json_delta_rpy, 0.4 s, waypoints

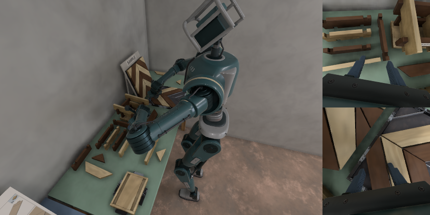R 449 -211 35, 28 -39 -88, -71 -70 8, 60. L 440 185 104, 50 -19 -85, -35 -94 0, 56. Base. Camera 41 801 837, 24 -73 -64, -95 -31 -2

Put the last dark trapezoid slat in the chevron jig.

{"right": {"position": {"x": -2.6, "y": 1.3, "z": 13.1}, "rotation": {"roll": 0.4, "pitch": 0.1, "yaw": -0.3}}, "left": {"position": {"x": 1.4, "y": 2.6, "z": 4.9}, "rotation": {"roll": 0.5, "pitch": 1.5, "yaw": -4.2}}, "base": {"forward": -0.2, "left": 0.0, "turn_left": 0.0}}
